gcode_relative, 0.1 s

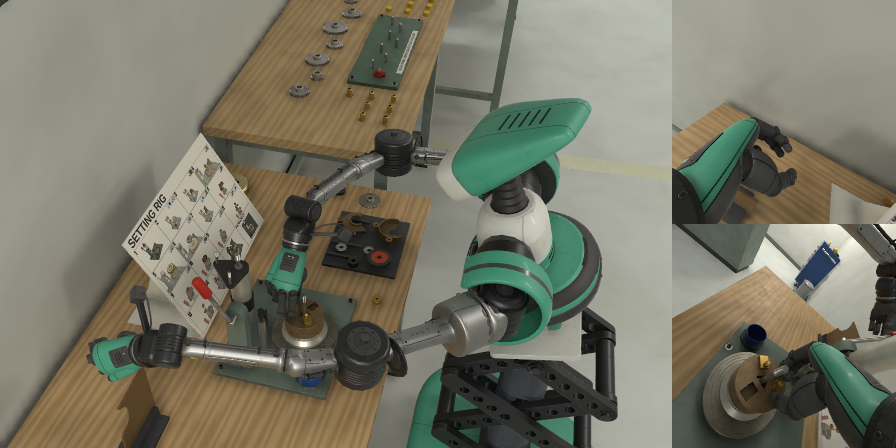R 515 174 106, 3 2 -100, 5 100 2, 22, tips 15 29 124, 23 66 125, 6 66 125, -10 41 61, -21 40 55. L 793 430 201, 41 -65 -64, -77 -62 14, 24, tips 15 -28 124, 24 -66 125, 6 -67 125, -10 -40 66, -22 -39 60. Base. Camera 158 1183 1321, 18 -72 -67, -97 -26 1

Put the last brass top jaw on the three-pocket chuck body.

T1 G91 G1 X0.3 Y0.1 Z9.5 A0.0 B0.0 C0.0 S23.9
T1 M100 (thumb) -0.3 0.2 1.0
T1 M100 (ring) 0.1 -1.9 1.8
T1 M100 (little) -0.5 0.3 2.2
T2 G91 G1 X0.0 Y0.0 Z0.0 A0.0 B0.0 C0.0 S23.3
